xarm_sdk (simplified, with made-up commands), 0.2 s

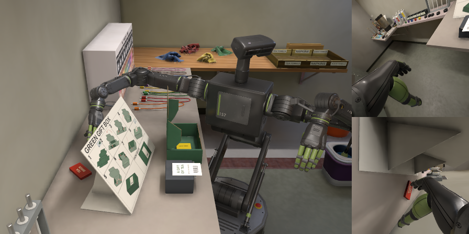R 536 -511 77, 51 -26 -82, 45 89 0, 96, tips 15 -12 123, 21 106 124, 4 106 126, -12 107 122, -28 104 102. L 356 342 180, 2 -7 -100, -100 2 -2, 84, tips 15 3 125, 21 -96 126, 4 -96 125, -13 -96 122, -27 -94 108. Base. Camera 1302 336 804, -77 -41 -49, -48 88 2
right.set_servo_cartesian([536.2, -511.4, 77.3, -179.7, 35.1, 153.2])
right.set_gripper_position(850)
right.move_thumb(14.6, -11.8, 123.1)
right.move_index(21.3, 105.6, 124.3)
right.move_middle(4.4, 105.7, 125.6)
right.move_ring(-12.3, 106.9, 122.0)
right.move_little(-28.3, 104.4, 102.1)
left.set_servo_cartesian([355.7, 341.7, 180.2, -178.6, -4.0, -91.2])
left.set_gripper_position(740)
left.move_thumb(14.7, 2.6, 124.6)
left.move_index(21.1, -96.1, 125.6)
left.move_middle(3.6, -95.8, 125.3)
left.move_ring(-12.7, -96.2, 121.9)
left.move_little(-27.3, -93.5, 107.5)
base.move(0.0, 0.0, 0.0)

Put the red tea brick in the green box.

right.set_servo_cartesian([536.3, -511.6, 77.2, -179.7, 35.2, 153.2])
right.move_thumb(14.7, -11.9, 123.3)
right.move_index(21.2, 105.6, 124.5)
right.move_middle(4.4, 105.9, 125.6)
right.move_ring(-12.2, 106.8, 122.0)
right.move_little(-28.3, 104.7, 102.6)
left.set_servo_cartesian([355.9, 341.6, 180.1, -178.6, -4.0, -91.3])
left.set_gripper_position(745)
left.move_thumb(14.8, 3.3, 124.5)
left.move_middle(3.6, -96.0, 125.3)
left.move_ring(-12.7, -96.3, 121.9)
left.move_little(-28.0, -96.6, 106.1)
base.move(4.8, -7.5, 1.7)
